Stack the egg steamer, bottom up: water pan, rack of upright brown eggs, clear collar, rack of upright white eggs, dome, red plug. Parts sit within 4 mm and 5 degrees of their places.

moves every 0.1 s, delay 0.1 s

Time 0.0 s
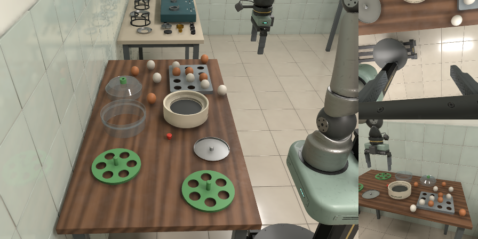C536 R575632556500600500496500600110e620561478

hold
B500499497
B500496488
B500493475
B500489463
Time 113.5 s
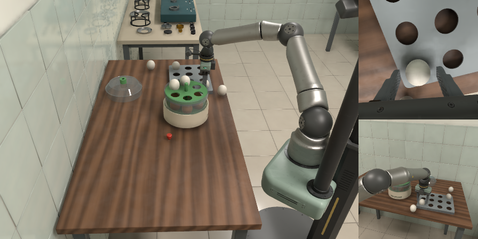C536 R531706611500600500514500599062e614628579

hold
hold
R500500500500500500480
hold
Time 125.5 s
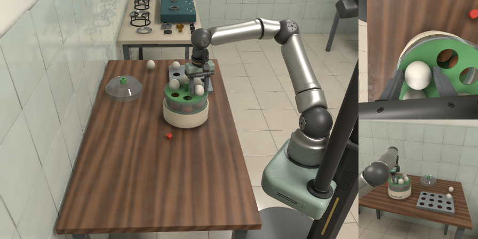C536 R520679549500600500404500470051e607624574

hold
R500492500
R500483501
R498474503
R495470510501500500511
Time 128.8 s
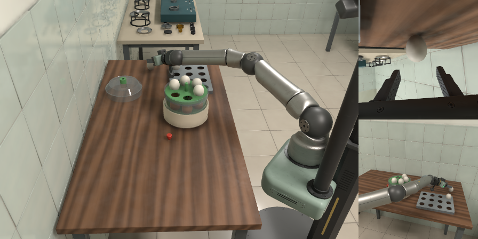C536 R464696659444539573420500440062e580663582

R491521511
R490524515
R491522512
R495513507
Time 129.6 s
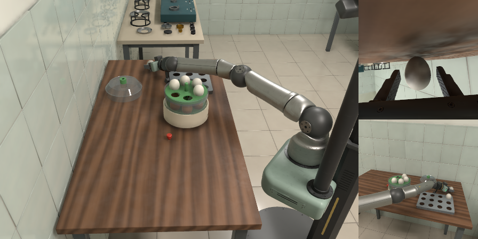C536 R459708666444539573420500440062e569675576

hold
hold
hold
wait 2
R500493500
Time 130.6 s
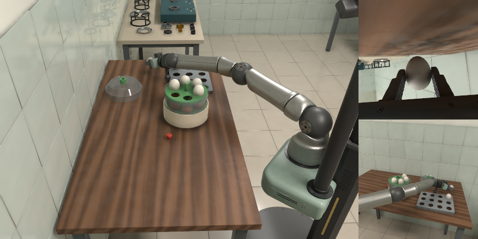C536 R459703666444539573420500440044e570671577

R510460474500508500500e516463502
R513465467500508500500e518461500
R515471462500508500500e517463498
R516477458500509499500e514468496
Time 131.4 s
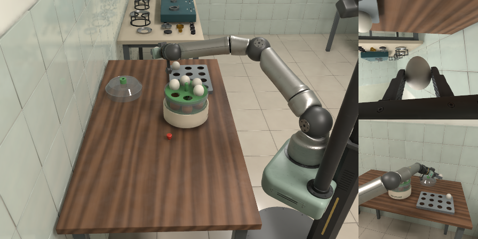C536 R472674635463539585408500460044e583642576

R517491452500509500500e500479487
R517491453500509500500e498481487
R517491452499509499500e496483486
R517491452499509499500e495485485
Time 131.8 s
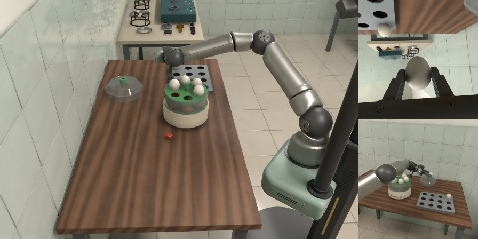C536 R479670617473538588404500471044e584632570

R517491451500509500500e493486484
R517491451500509500500e492487484
R517491451499509500500e491482478
R517492452499509499500e491473467
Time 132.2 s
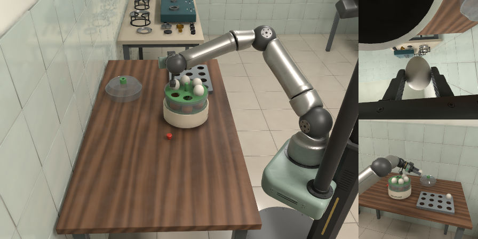C536 R489665593486538591401500485044e582626564

R517491451499509499500e491469458
R517491450499510500500e492470454
R517492450500509500500e493473453
R517492451500509500500e494477454
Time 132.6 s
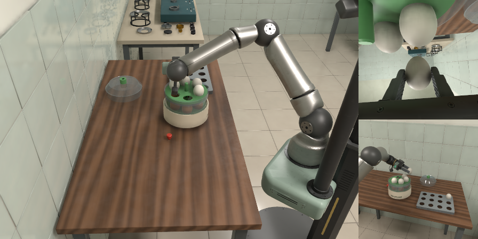C536 R497662572499539592400500499044e579613547

R517494451499509500500e495481455
R516498453499507500500e497484458
R514501458500505500500e499488462
R510505472500503500500e499493472
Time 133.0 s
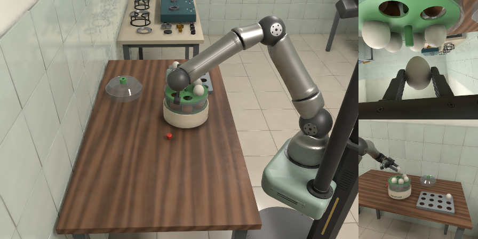C536 R505659550510539592401500511044e578604527

R505508485e499496483
R502506494e498498493
Re499500498
hold
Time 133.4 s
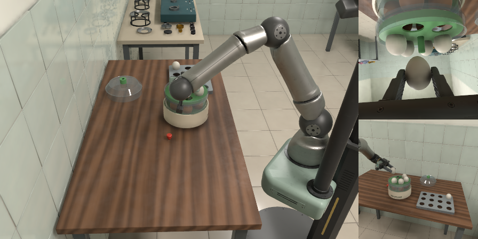C536 R508662542512539591401500513044e578602518

hold
hold
hold
R501513501
R502527501
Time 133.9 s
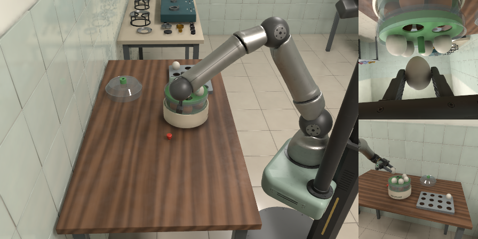C536 R508662542512539591401500513044e578602518

R501531501
R501529500
R500522500
R500514500
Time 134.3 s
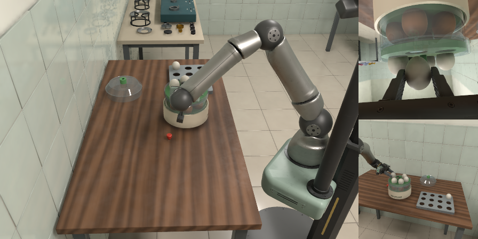C536 R509674542512539591401500513044e573605520

R500507500
R500503500499500500507
hold
R500500500
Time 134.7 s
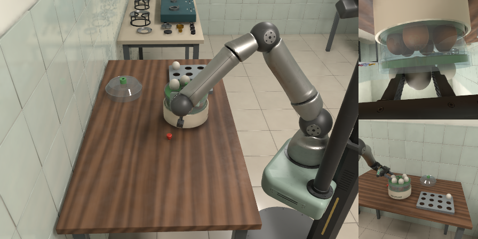C536 R509678542512539591401500513051e571607520

hold
hold
R500493500
R500485500
R500474501
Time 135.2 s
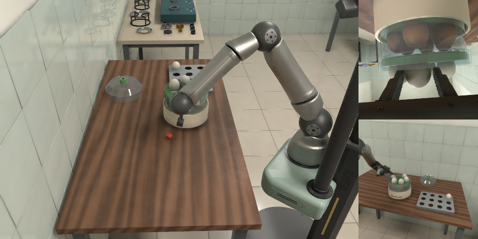C536 R509677542512540591401500513051e572606520

R500468504500500500512
R499473518499499500500e516491505
R497482534497498500500
R496493545495496501500
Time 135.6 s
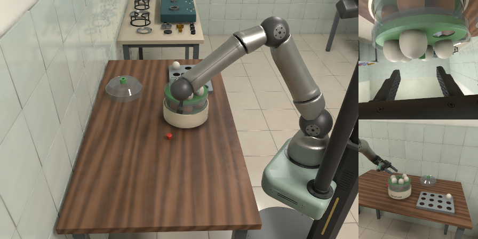C536 R508664548511541591401500512063e578602520

R496500548493495501500
R495506550492494501500
R495509550492494501500
R495510550492494501500
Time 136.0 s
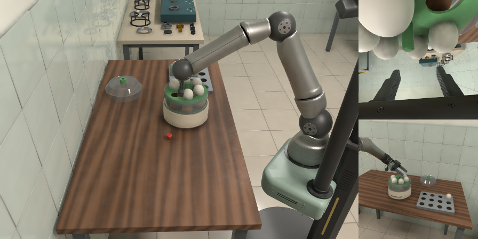C536 R506665569504551586400500505063e585600526

R495512550493494500500
R496512549493494500500
R495512548492494500500e506509526
R496512549492494500500
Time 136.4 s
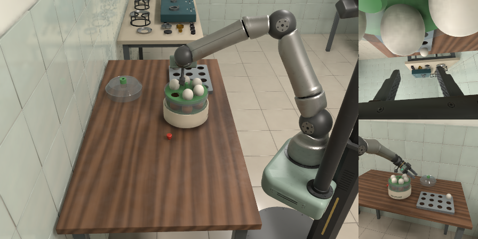C536 R503670591497560580400501496063e588601535

R496512549492494500500
R496511548492495500500
R496512548493495500500
R496512548493494500500
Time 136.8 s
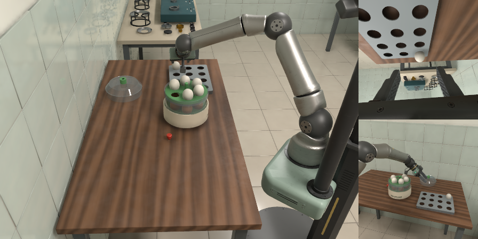C536 R500675613492570571401500488063e589607547

R496512548492494499500
R496513548492494499500e497531534
R495515547493494499500e495535533
R496516547493494499500e491539529
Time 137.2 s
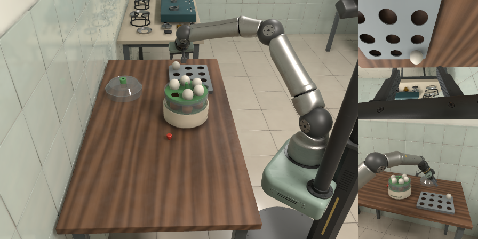C536 R498681635487578561402500479063e588619561

R496519545493494499500e486543526
R497523541495495499500
R497524534496497499500
R498521522
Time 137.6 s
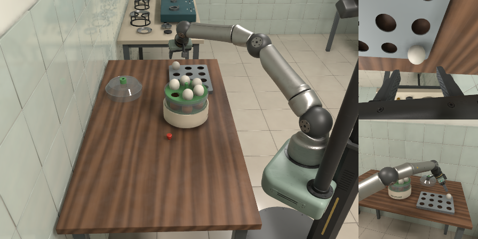C536 R496689652485584553404500472063e582638572

R499515510500499500500
R500506503
R500503501
hold
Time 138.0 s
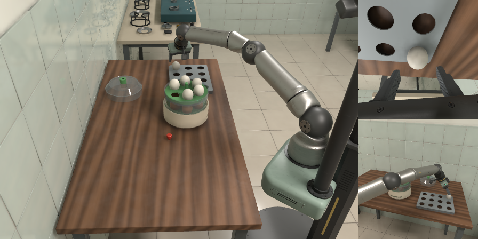C536 R495696658484585550404500470063e578646575

hold
R499505502
R499511503
R498520505
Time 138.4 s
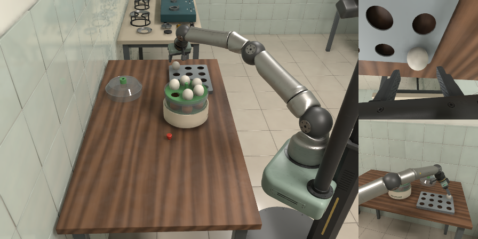C536 R495697658484585551404500470063e577647575

R498524507
R498522506
R499514504
hold
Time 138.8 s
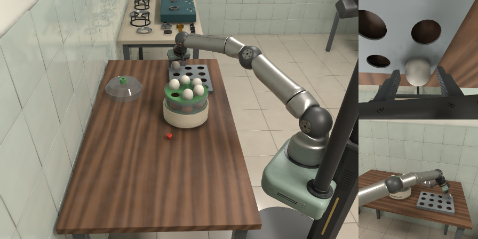C536 R494706661484585551404500470063e575653576

R499502500
R500500499500500500479
hold
hold
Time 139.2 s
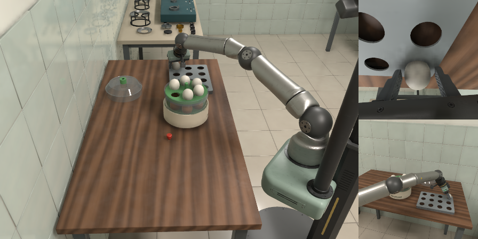C536 R494708661484585551404500470044e575654576

hold
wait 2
R500493500
R500484500
R500475497
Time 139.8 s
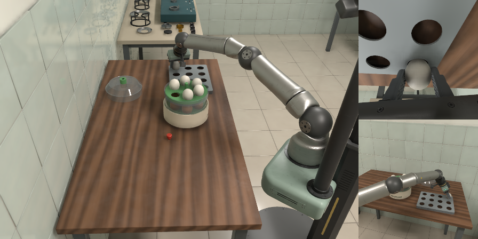C536 R494705661484585551404500470043e575653576

R499471492
R499470478500498500500
R499472464500496500500e525459494
R500474455500494500500
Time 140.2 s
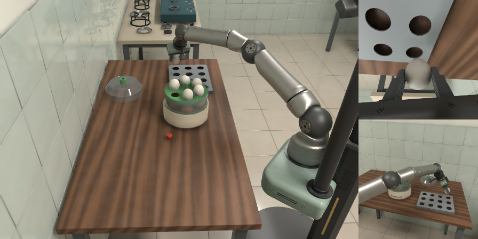C536 R494693654483585550405500468043e577645574

R499478452500493500500
R499479450499493500500
R499480450499493500500
R499481450499493500500
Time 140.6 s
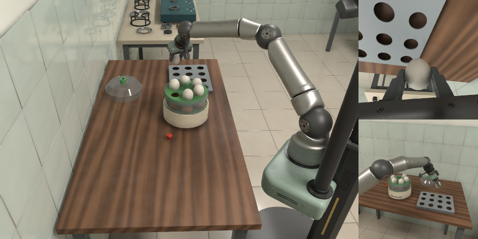C536 R494683632478585549409500459043e589626568

R499481449500493500500
R499481449500493499500e515475482
R499482450499493499500
R499482450499492500500
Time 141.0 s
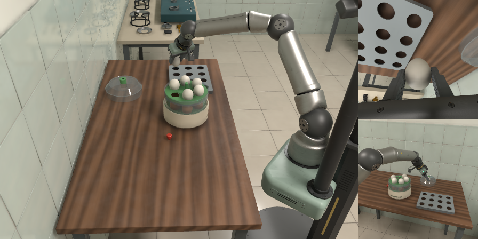C536 R495676613474584547413500450043e596613560

R498482449499492500500
R498481450500493500500
R499482450500493500500
R499483449499493500500
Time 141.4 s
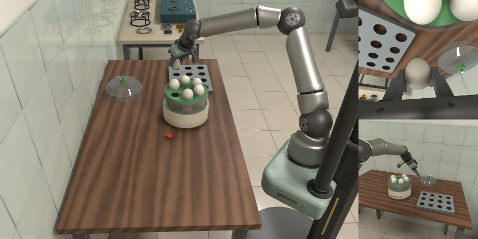C536 R495667587468584543420500440043e601604550

R499484449499493500500
R499485448500493500500e508488480
R499487448500493500500e507490481
R499494451499494499500
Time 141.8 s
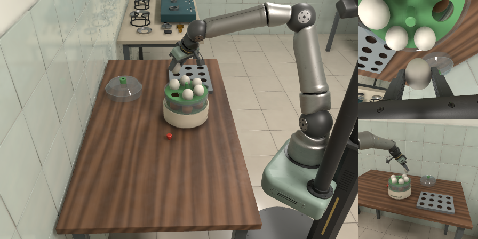C536 R495660564463584539427500431043e606597540

R499501455500495499500
R499508470500497500500
R500511486
R500508497
